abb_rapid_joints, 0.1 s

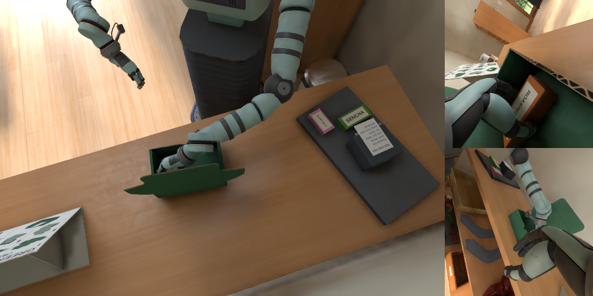R joints 20 65 -11 133 101 -77 6, 385 -208 151, 12 6 -99, 44 89 11, 29, tips 13 18 105, 18 60 105, 3 60 105. L joints 65 20 -55 59 75 -46 -15, 629 -13 25, 27 0 -96, -42 90 -12, 45, tips 13 -10 104, 17 -68 105, 3 -68 105. Torso joints 247. Base. Camera 822 256 983, -32 -13 -94, -29 96 -3
T_ROB_R: MoveAbsJ [19.6,64.8,-10.5,132.6,100.6,-76.7,6.5], vmax, fine, tool0;
T_ROB_R: g_MoveTo 29.2;
T_ROB_R: Set_thumb [12.6,18.4,104.9];
T_ROB_R: Set_index [17.7,60.2,105.0];
T_ROB_R: Set_middle [3.0,60.1,105.5];
T_ROB_L: MoveAbsJ [65.0,20.4,-55.1,58.8,75.1,-45.8,-15.0], vmax, fine, tool0;
T_ROB_L: g_MoveTo 45.4;
T_ROB_L: Set_thumb [13.0,-10.2,104.2];
T_ROB_L: Set_index [17.2,-67.9,105.2];
T_ROB_L: Set_middle [3.0,-68.3,105.3];
Set_torso [246.8];
Set_base [0.0,0.0,0.0];

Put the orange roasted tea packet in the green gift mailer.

T_ROB_R: g_MoveTo 29.3;
T_ROB_R: Set_thumb [12.7,18.4,105.0];
T_ROB_R: Set_index [17.7,59.5,105.0];
T_ROB_R: Set_middle [3.0,60.3,105.5];
T_ROB_L: MoveAbsJ [65.5,21.6,-54.8,61.1,75.1,-47.5,-12.8], vmax, fine, tool0;
T_ROB_L: g_MoveTo 47.4;
T_ROB_L: Set_thumb [13.4,-9.9,104.3];
T_ROB_L: Set_index [17.2,-69.9,105.2];
T_ROB_L: Set_middle [3.0,-70.3,105.3];
Set_base [-0.1,0.2,0.0];
